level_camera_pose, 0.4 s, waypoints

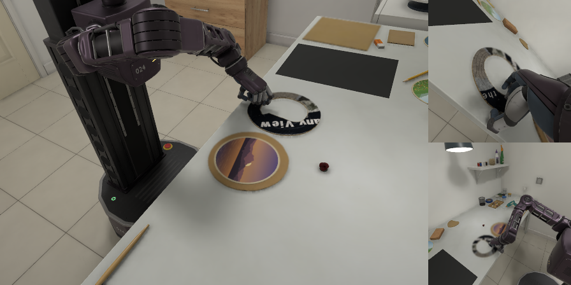R 87 538 737, 0 100 0, 88 0 -47, 29, tips 13 10 91, 13 68 91, 5 37 62, -8 33 55, -18 33 50. Camera 547, -4 68 73, 100 6 0
R522634434500600500588500453029t500500500i500500500m500500500r500500500l500500500

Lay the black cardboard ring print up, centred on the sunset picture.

R522637434500600500588500453031t500499500i500501500m500500499r499500500l499500500
